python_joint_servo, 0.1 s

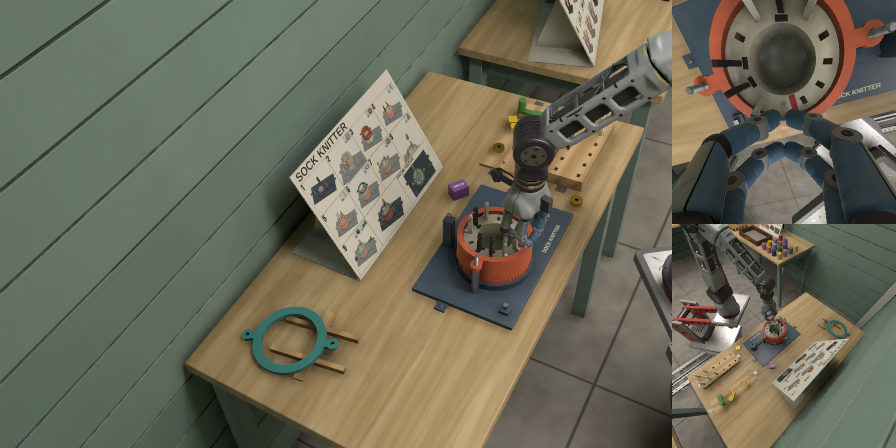R joints 14 5 128 0 46 126, 678 -94 150, 0 0 -100, -78 -63 0, 2, tips 19 -10 146, 18 9 146, -18 6 146, -18 -6 146. Torso joints 312. Camera 1029 940 1335, 2 -69 -72, -99 8 -10
arm.servo_j([0.253, 0.092, 2.239, 0.005, 0.811, 2.206])
arm.gripper.move(0.002)
arm.move_thumb(0.019, -0.010, 0.146)
arm.move_index(0.018, 0.009, 0.146)
arm.move_middle(-0.018, 0.006, 0.146)
arm.move_ring(-0.018, -0.006, 0.146)
torso.move(0.312)

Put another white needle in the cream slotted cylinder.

arm.move_thumb(0.019, -0.010, 0.145)
arm.move_middle(-0.018, 0.006, 0.145)
arm.move_ring(-0.018, -0.006, 0.145)
